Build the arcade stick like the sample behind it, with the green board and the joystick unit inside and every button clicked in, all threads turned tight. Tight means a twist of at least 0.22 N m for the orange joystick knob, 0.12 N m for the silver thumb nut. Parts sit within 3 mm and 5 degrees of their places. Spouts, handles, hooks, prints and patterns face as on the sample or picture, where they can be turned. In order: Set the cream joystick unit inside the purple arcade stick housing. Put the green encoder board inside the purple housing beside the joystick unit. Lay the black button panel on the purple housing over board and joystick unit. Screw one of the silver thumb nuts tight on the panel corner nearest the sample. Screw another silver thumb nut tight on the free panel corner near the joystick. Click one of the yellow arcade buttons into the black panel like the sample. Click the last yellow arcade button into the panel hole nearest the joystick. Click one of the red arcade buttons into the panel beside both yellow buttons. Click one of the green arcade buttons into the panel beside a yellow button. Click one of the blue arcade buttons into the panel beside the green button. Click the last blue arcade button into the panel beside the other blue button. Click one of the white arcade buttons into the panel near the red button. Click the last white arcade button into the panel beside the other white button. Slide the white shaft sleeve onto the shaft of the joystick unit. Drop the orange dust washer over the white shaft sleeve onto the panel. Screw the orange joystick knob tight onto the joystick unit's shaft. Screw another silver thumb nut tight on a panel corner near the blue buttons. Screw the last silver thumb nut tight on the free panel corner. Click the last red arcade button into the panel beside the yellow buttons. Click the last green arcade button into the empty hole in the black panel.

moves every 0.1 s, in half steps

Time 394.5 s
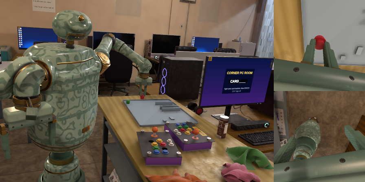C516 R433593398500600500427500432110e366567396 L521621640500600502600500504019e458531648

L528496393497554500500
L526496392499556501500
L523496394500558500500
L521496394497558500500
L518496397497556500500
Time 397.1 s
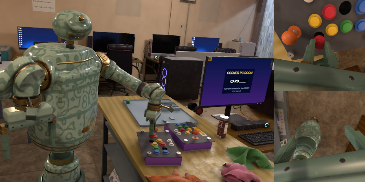C516 R433593398500600500427500432110e366567396 L531635524500600500465500406019e519597593

hold
L499514501
L500528500
L500528500
L499522501
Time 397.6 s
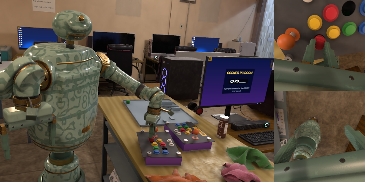C516 R433593398500600500427500432110e366567396 L531641524500600500466500406019e517600593

L499522501
L500522500
L500522500
L500522500
L499520501
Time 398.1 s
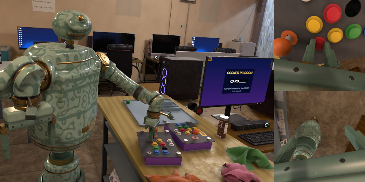C516 R432593398500600500427500432110e366567396 L531645524501600500465501406019e514603593

L501526501
L501528501501500501500
hold
hold
L500512503
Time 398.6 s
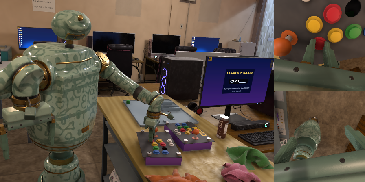C516 R432593398500600500426500432110e366567396 L531645524501600501465501406019e514603593

L500500503
L499496501
hold
hold
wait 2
L500498500500500500510
